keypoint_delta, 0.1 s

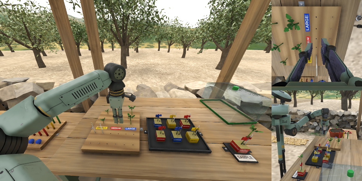R -86 347 359, -1 100 0, -4 0 -100, 23. Base. Camera 478, 0 46 89, 100 0 0

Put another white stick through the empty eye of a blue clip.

R449503503500499500501499500 B500500500
